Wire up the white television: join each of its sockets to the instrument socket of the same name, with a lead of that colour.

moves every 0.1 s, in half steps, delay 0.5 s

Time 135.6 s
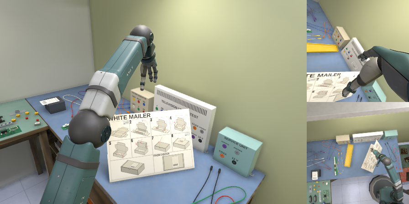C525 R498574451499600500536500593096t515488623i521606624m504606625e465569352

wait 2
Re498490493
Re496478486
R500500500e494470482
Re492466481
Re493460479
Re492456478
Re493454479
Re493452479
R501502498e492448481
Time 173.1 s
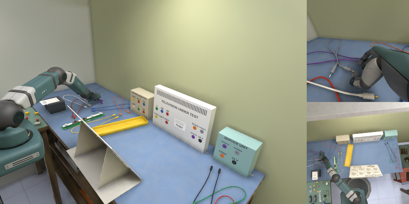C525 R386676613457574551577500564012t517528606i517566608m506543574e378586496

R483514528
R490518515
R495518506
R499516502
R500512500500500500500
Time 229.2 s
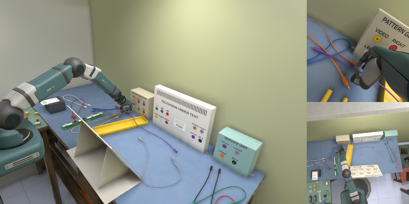C525 R458674568484597519577500563004t518534606i518561608m506543574e409569479

R492518514
R495516506
R499514502
R500508500
hold
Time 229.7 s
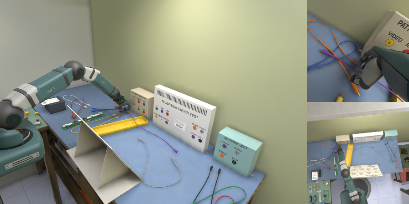C525 R454678575484597518575500567004t518534606i518561608m506543574e407575483

Ri500499499
Rt500501499i500498499m500500497
hold
Rm500500497
Rm500500497
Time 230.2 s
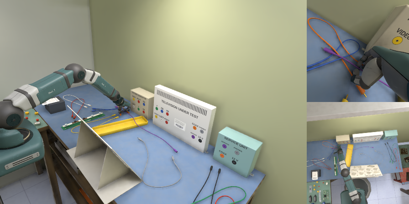C525 R453681576484597518574500567003t518534606i518561608m506543574e407577484

Rt500502501i500498501m500500503
Rt500503501i500497501
Rt500504501i500496501
Ri501495500
Ri501495500
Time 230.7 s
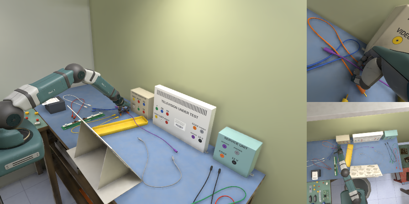C525 R453681576484597518574500567002t518535605i518559607m506543571e407577484

Rt500503500i501495500
Rt500504500i501495499
Rt500505499i500499499
Rt500503498i500496498
Rt500504497i500494497m500500497
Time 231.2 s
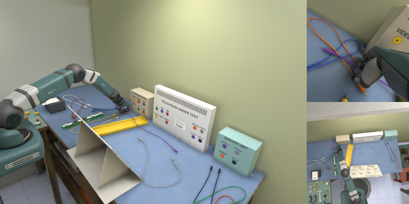C525 R453681576484597518574500567000t518538607i519554608m506543574e407577484

Rt500503497i501495497
Rm500500497
Rm500500497
Rm500500497
Rm500500497
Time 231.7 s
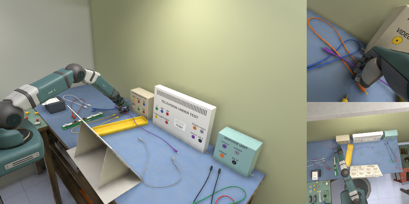C525 R453681576484597518574500567000t518539607i519554609m506543574e407577484

hold
R496488502500498500500
R492472501
R482452504498492496500m500501499
R471438505495486493500
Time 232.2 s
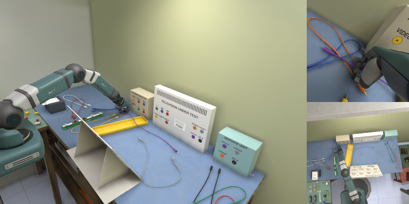C525 R453681576484597518574500567000t518538607i519553608m506543568e407577484

R465426503492484494500i500496498
R464420500492484494500
R468410495493484492500t500505498i501495498m500500499
R475402490493484492500
R481406488494486495500i501495497m500500498
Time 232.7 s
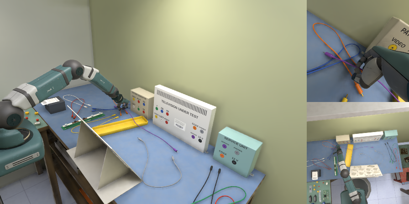C525 R449672576485598516570499571000t518538607i519553608m506544567e405570483

R484418488494490495500t500506497i501494497
R491448493497494498500m500500498
R497480498
R499498502m500501498
Ri500494496
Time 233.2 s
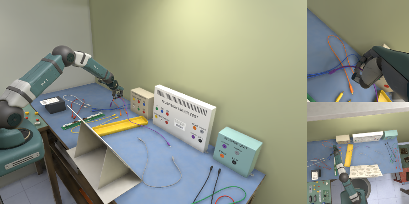C525 R442647574490599508559499581000t518538607i520553608m506544566e398552476

hold
Rt500507496i500493496
hold
hold
R519478479500504500500
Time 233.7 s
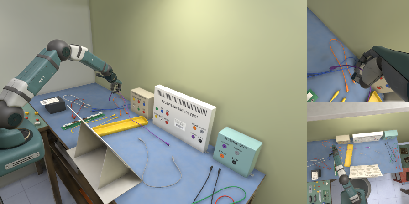C525 R441641573491599506557500582000t518538607i520553608m506545563e397548474

R539454460500508500500
R552436447500510500500
R557432441500512500500
R560428440500514500500
R560428440499514502500
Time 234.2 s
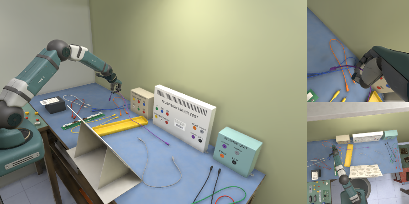C525 R442639572491599506558500582000t518539607i519553608m506545563e397547473

R561430439499514502500
R561430439498514499500
R561428436498514499500
R561428436500514500500
R561430439500514500500
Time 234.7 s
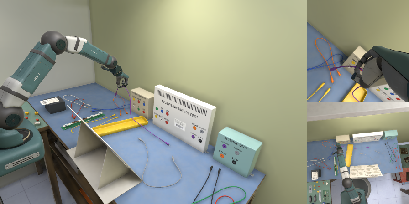C525 R457620556492599508567500574000t518539607i519553608m506545563e398537461

R563430440500514500500
R561430439500514500500
R560430440501514498500
R560432443502512497500
R559434447505512494500
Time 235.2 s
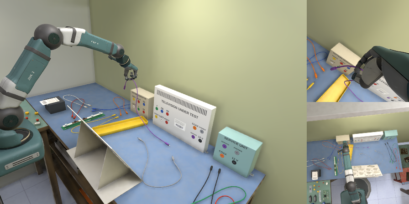C525 R473601540493599508577500564000t518539607i519553608m506545563e399530450

R558434449506512492500
R558434449506512492500
R557434451506512492500
R557436451507512491500
R557436451506512489500
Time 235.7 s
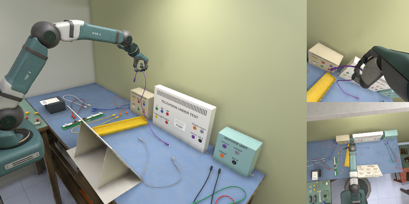C525 R489582525497599511584496554000t518539607i519553608m506545563e401528443

R557434451506512489500
R558436452505512491500
R557436451505512491500
R557438451506512489500
R556440452506510489500
